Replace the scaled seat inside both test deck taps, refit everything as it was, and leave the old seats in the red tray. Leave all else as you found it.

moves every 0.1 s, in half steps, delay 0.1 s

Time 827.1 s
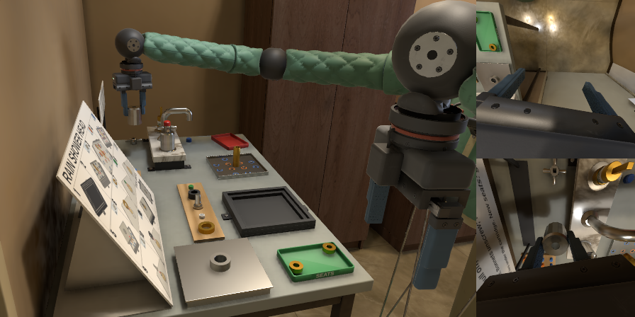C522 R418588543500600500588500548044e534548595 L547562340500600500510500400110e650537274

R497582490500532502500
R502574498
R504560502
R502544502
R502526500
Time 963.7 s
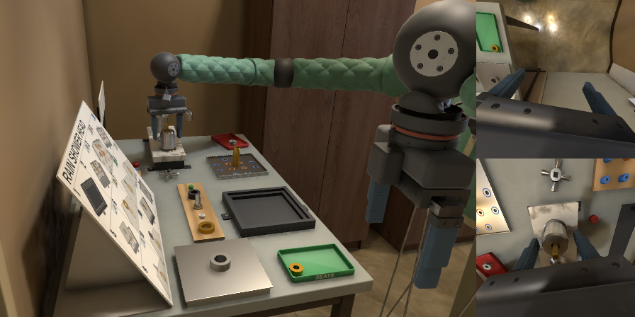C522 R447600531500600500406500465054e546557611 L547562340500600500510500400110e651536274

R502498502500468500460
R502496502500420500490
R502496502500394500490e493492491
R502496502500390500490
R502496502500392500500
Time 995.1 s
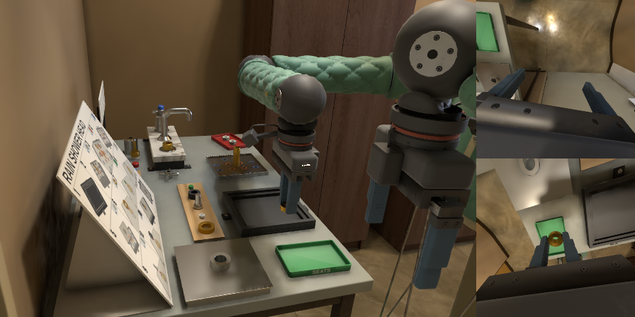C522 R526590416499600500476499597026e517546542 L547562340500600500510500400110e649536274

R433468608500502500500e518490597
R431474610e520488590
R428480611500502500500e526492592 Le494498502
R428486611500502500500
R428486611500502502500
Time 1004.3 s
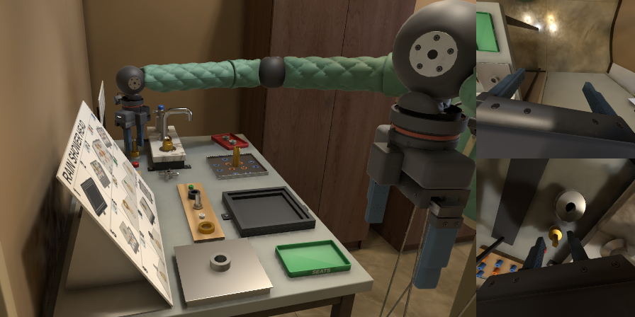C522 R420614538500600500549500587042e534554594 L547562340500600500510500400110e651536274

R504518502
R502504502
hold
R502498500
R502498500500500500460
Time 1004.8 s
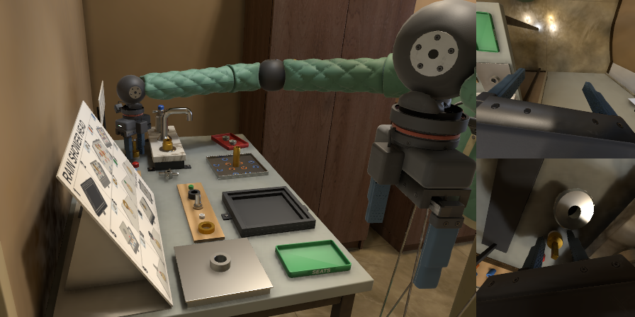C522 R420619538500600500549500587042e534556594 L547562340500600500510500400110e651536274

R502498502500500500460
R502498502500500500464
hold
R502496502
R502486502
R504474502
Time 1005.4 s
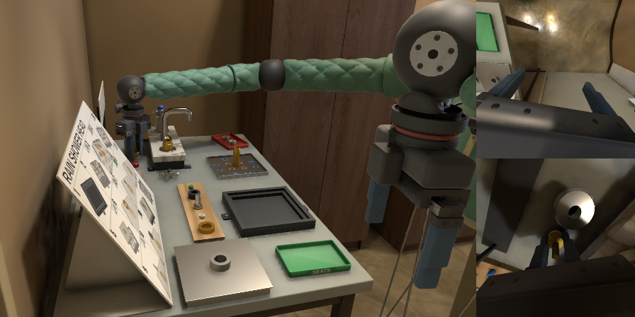C522 R420619538500600500549500587026e534556594 L547562340500600500510500400110e651536274

R504462502
R502456502
R502460502
R502472502
R502484502
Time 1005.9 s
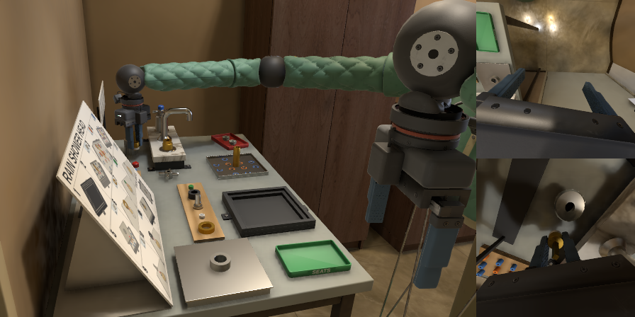C522 R420610538500600500549500587026e534553595 L547562340500600500510500400110e651536274

hold
R502496502
hold
R502494502
R502484502
R504472502
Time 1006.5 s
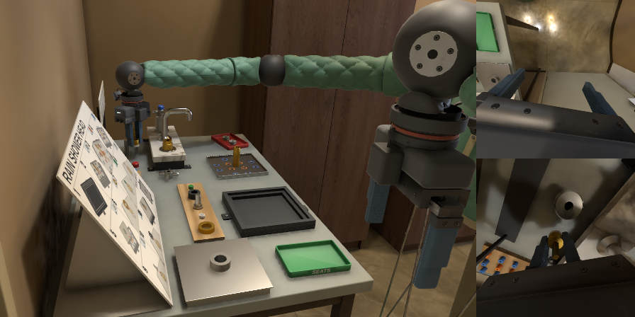C522 R420608538500600500549500587026e534552595 L547562340500600500510500400110e651536274

R512460499e495484492
R524452496e502484502
R543454493e509490515
R559464490e512492523
R575472485e522496534
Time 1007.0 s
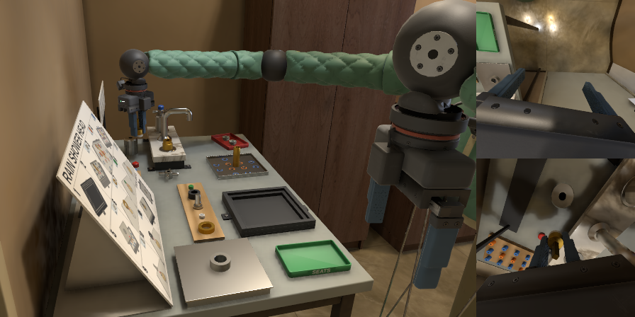C522 R425599537500600501549500587026e536548599 L547562340500600500510500400110e651536274

R583482482e526506536
R577492485e524506532
R563498488
R543502491
R526506494
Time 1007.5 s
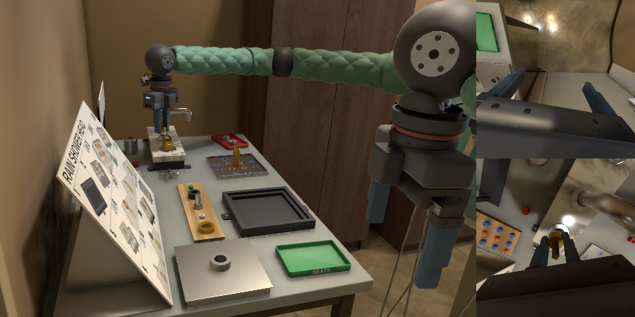C522 R445595533500600501549500587026e544547611 L547562340500600500510500400110e651536274

R512508499
R506506500
R504502502
hold
hold
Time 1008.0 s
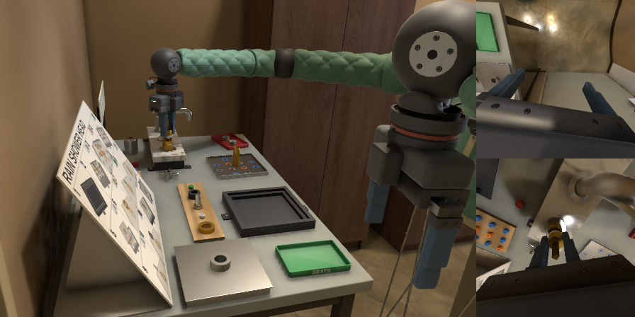C522 R448597532500600500549500587026e546548613 L547562340500600500510500400110e651536274

hold
R500500502
R500504502
R502506502
R502508502
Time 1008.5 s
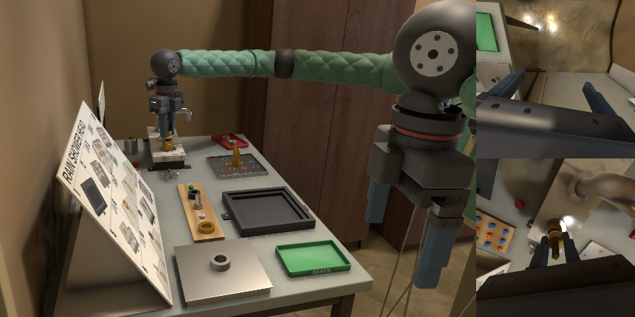C522 R448598532500600500549500587026e546549613 L547562340500600500510500400110e651536274

R502510502
R502510502
R502510502
R502512502
R502512502
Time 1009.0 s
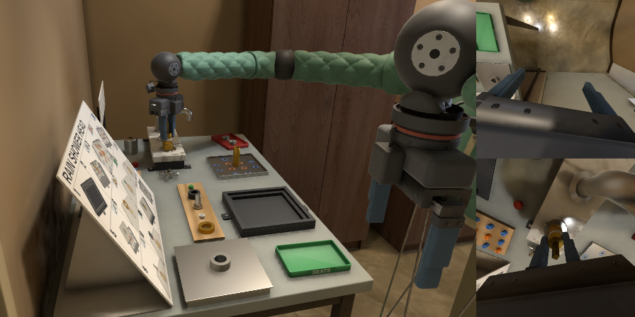C522 R448600532500600500549500587026e546550613 L548562340500600500510500400110e651536274

hold
hold
R502510502500500500518
hold
hold
hold
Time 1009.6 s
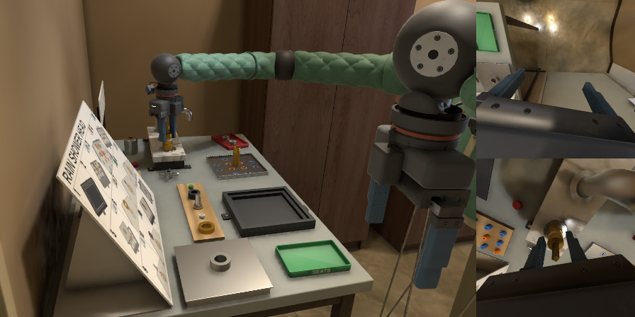C522 R448602532500600500549500587044e546550612 L547562340500600500510500400110e650536274

R502492502
R504480502
R504468502
R502458502
R502452502
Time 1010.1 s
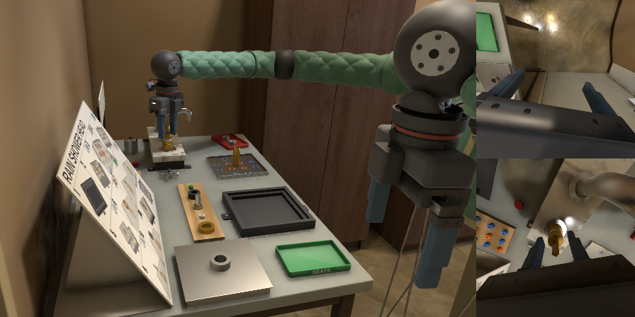C522 R448597532500600500549500587044e546549613 L547562340500600500510500400110e651536274

R502444502e491476489
R502440502500502500516
R494438506500516500500
R483446513500528500500
R466452524498532500500
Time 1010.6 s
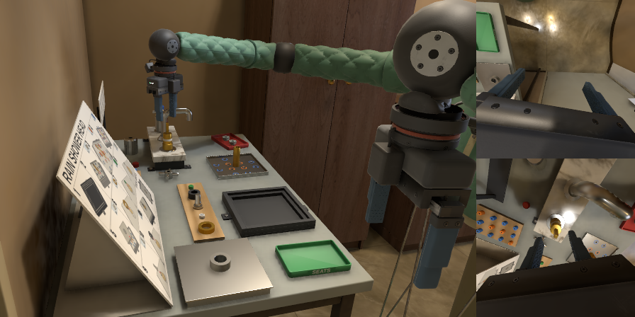C522 R446583532500600500556500583058e545543612 L547562340500600500510500400110e651536274

R450462533498534500500
R435476542500534500500
R425490547502534500500e465490450
R423508547500534502500e462496445
R423526547500534502500e462506441
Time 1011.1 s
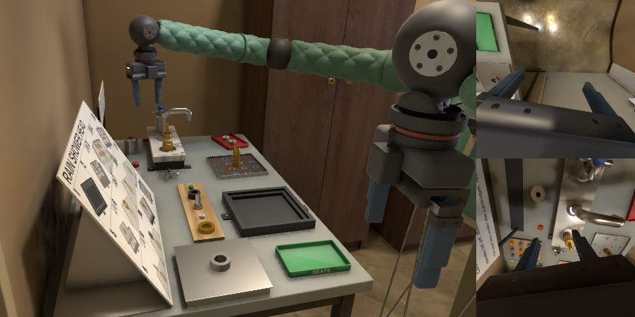C522 R429576542501600500580500561060e540539605 L547562340500600500510500400110e651536274

R435548544502534502500e464516445
R448560535502534502500
R464572526500534502500
R481572515500530502500
R493570510500518500500
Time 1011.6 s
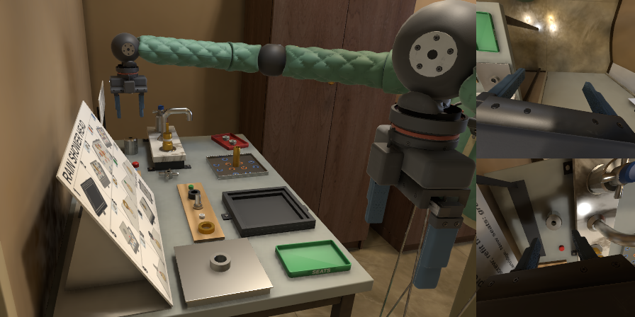C522 R414592551500600500595500532060e534543595 L547562340500600500510500400110e651536274

R500560504500506500500
R502548500
R502528500
R504514500
R504502502
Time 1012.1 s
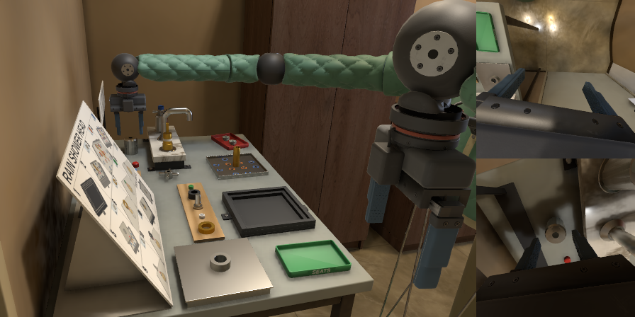C522 R413605551500600500596500527060e533551594 L547562340500600500510500400110e651536274

hold
hold
R502504502
R502514502
R502528500e489514477
R502536500e489514477
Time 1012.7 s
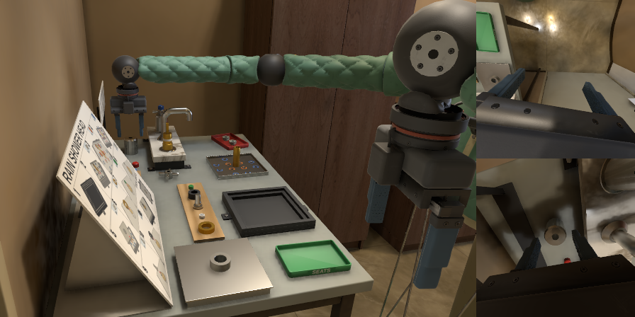C522 R413607551500600500596500527060e533552594 L547562340500600500510500400110e651536274

R502528502
R502514502500500502460
R504504502500500502460
R504500502500500500460
R502498502500500500490
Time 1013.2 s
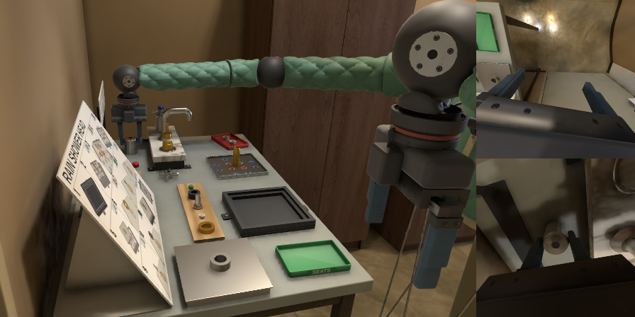C522 R413614551500600500596500527044e534554594 L547562340500600500510500400110e651536274

R502496500500500500490
R502486502500500500490
R502470502
R504448502
R506428500500496500500
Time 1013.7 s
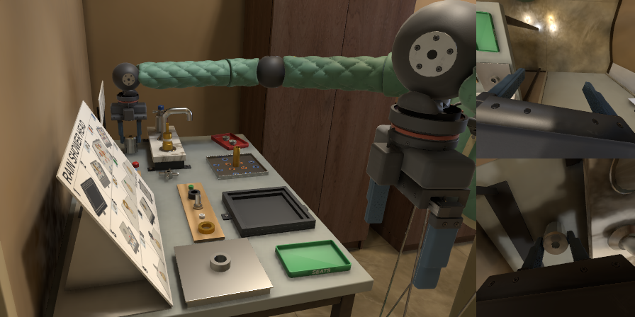C522 R413611551500600500596500527044e534553594 L547562340500600500510500400110e651536274

R510412497500468500500
R521408491500438500500e496460496
R537408482500424500500
R554410474500424500500
R569420463498422500500
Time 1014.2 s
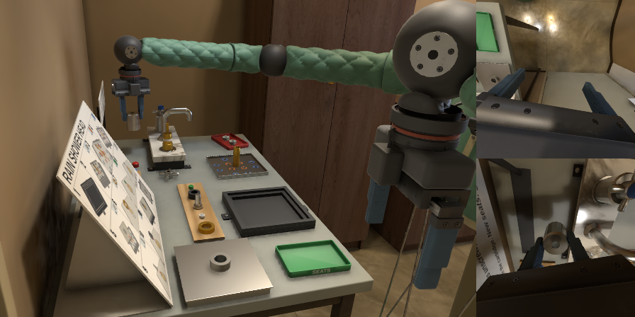C522 R416591550500600500583500555044e535543598 L547562340500600500510500400110e651536274

R579438457498422498500e518482525
R585454452500422498500e516488523
R581470453500424498500e515498519
R571488461500422498500e509504513
R558498468498420498500e505508508
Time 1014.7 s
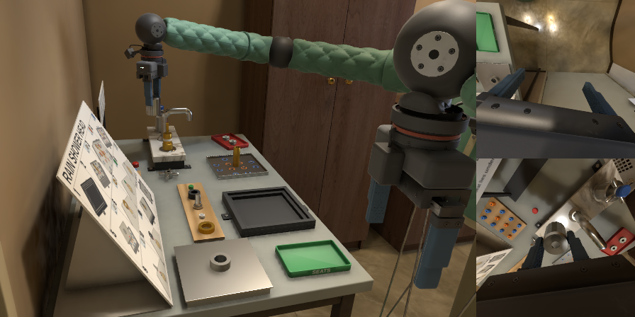C522 R438574537499600501517499599044e542538608 L547562340500600500510500400110e651536274

R539512481498424498500e502512504 Le484500503
R525520490498428500500e500512500
R512532495500456500500
R504534498500486500500
R504540502
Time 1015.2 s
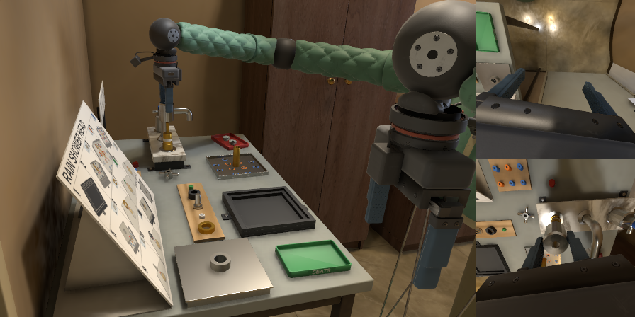C522 R447578532500600500454500589044e545540612 L547562341500600500510500400110e650536274

R502536502
R502528502
R504520502
R504508502
R502500502
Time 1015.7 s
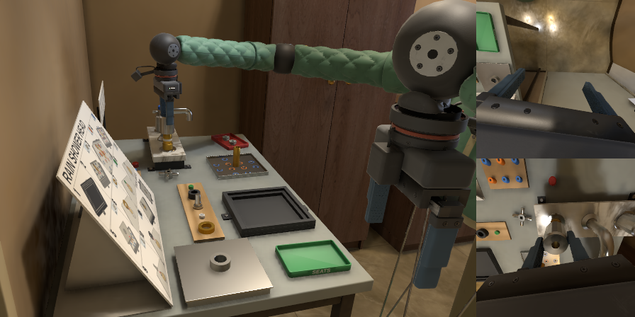C522 R448587532500600500454500589044e545544612 L547562340500600500510500400110e651536274

hold
hold
R502500502
R502506502
R502516502
R502522502
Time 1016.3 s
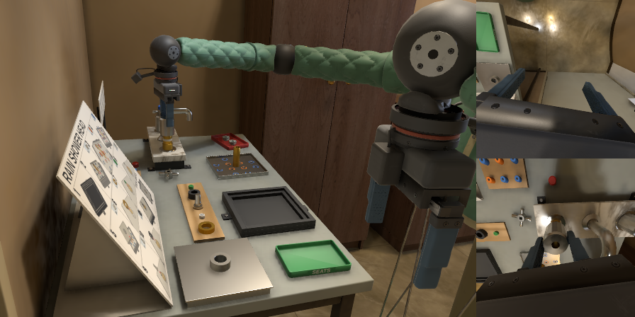C522 R448589531500600500454500589044e545545612 L547562340500600500510500400110e651536274

R502524502
R502522502
R502526502e493512489
R502530502e493512489
R502522502e493512489
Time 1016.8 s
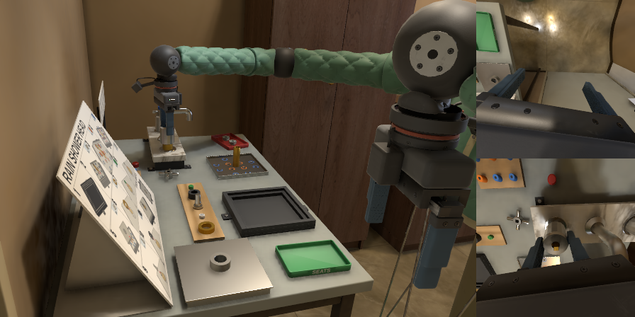C522 R447596532500600500454500589044e545548612 L547562340500600500510500400110e651536274

R502510502e493510489
R502504502
hold
hold
R502504502500544500500
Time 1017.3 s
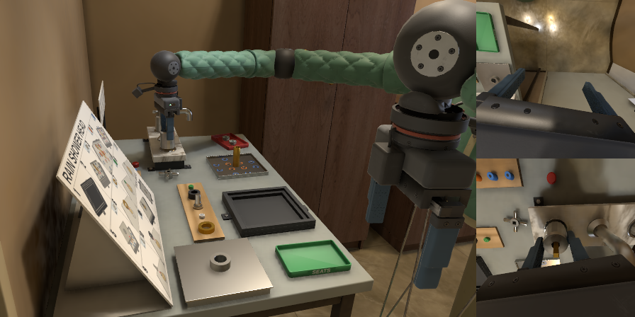C522 R448599532500600500454500589044e546548612 L547562340500600500510500400110e651536274

R502504502500588500500
R502504502500606500500e495508492
R502504502500606500500
R502504502500608500500
R502504502500606500500e493508489
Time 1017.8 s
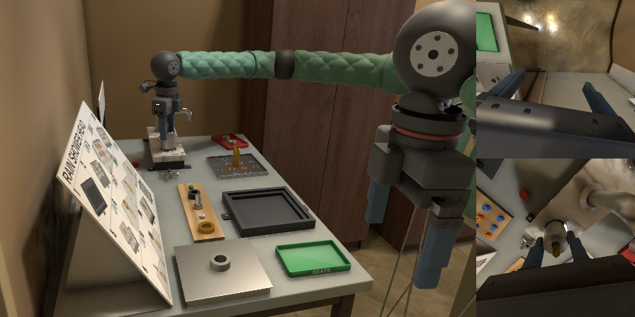C522 R448599532500600500534500594044e546549612 L547562340500600500510500400110e650536274

R502504502500606500500
R502504502500608500500
R502504502500606500500e493510489
R502504502500608500500
R502504502500606500500
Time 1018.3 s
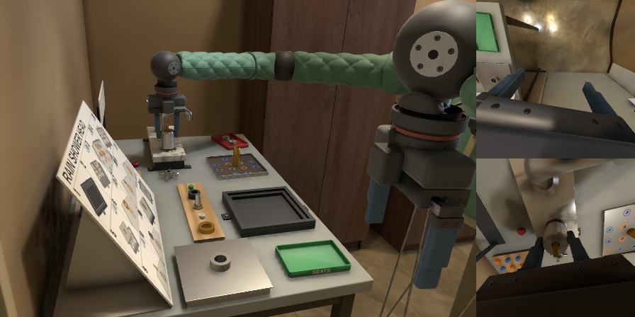C522 R448599532500600500597500523044e546551612 L547562340500600500510500400110e650536274

R502504502500608500500e493510489
R502504502500608500500
R502502502500608500500
R502502502500608500500e491510487
R502502502500606500500
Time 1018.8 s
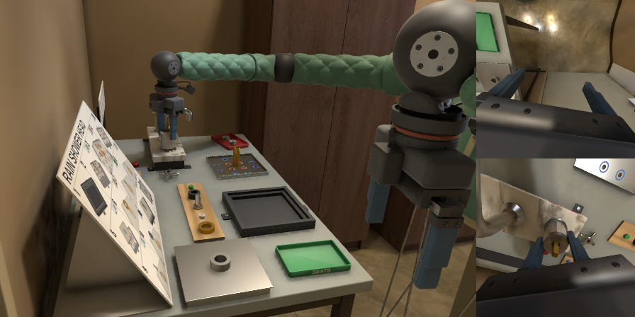C522 R448599532500600500571500430044e546553612 L547562340500600500510500400110e650536274

R502502502500608500500e491508487
R502502502500606500500
R502502502500608500500e491510487
R502502502500606500500
R502502502500606500500e491510487
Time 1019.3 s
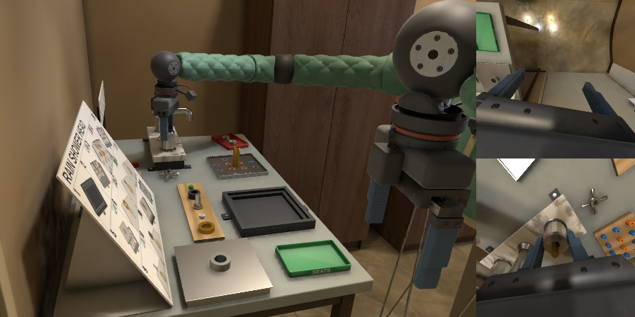C522 R448599532500600500488500401044e546554612 L547562340500600500510500400110e650536274

R502502502500606500500
R502502502500606500500
R502502502500606500500e491508487
R502502502500606500500
R502502502500610500500
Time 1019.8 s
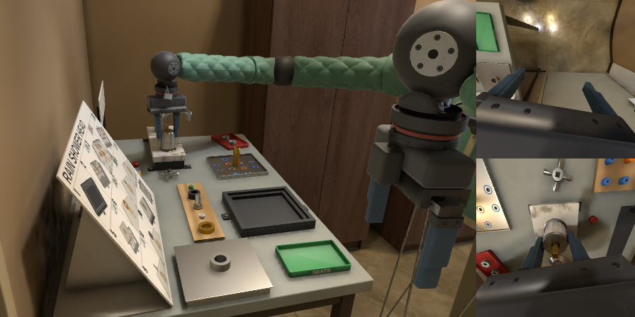C522 R448599532500600500406500466044e546555612 L547562340500600500510500400110e650536274

R502502502500606500500e493514487
R502502502500606500500
R502502502500586500500
R502502502500544500500
R502502502500512500500
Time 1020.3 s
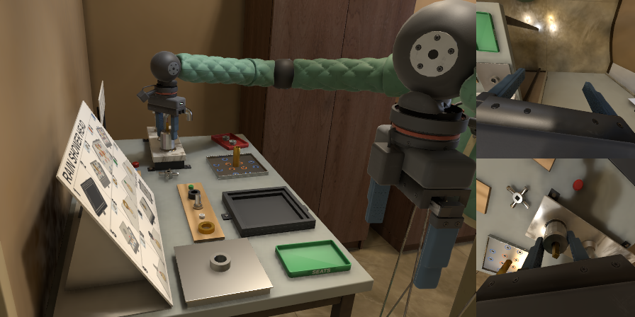C522 R448599532500600500414500551044e546558611 L547562340500600500510500400110e650536274

hold
hold
R502502502500500500522
R502502502500492500500e493496491
R502502502500454500500e493496491
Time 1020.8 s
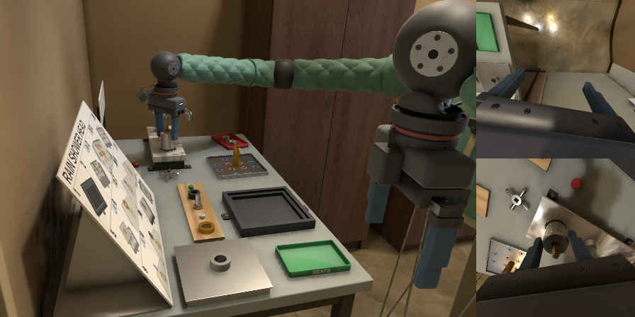C522 R448600532500600500414500552061e546558611 L547562340500600500510500400110e650536274

R502494502500412502500
R502496500500394500500e495498492
R502496502500394500500
R502498502500392500500e491496489
R502498502500392500500
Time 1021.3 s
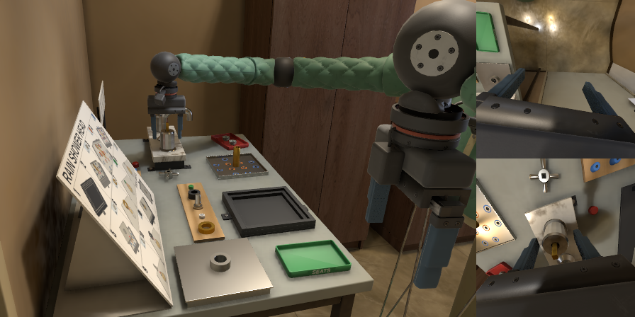C522 R447600532500600500402500479066e546556612 L547562340500600500510500400110e651536274

R502498502500390500500e491496489
R502498502500392500500
R502496500500394500500e491494489
R502496500500394500500
R502496502500392500500
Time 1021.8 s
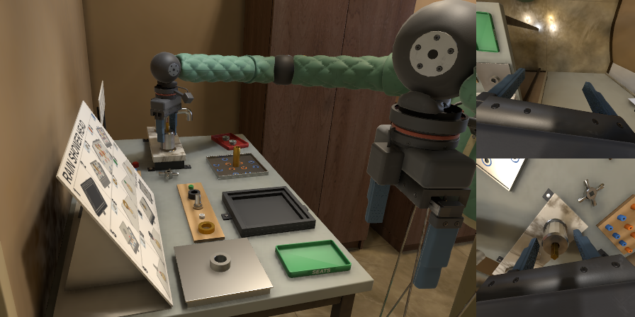C522 R447600531500600500477500403066e546554612 L547562340500600500510500400110e651536274

R504500502500390500500e493494491
R502500502500394500500
R502496502500392500500
R502496502500394500500
R502496502500392500500e491494489
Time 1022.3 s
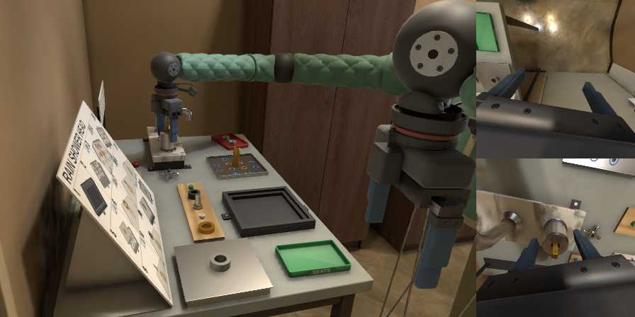C522 R448600531500600500572500431066e546553612 L547562340500600500510500400110e651536274

R502498502500392500500
R502498502500390500500
R502498502500394500500e495500492
R502498502500394500500
R502498502500394500500
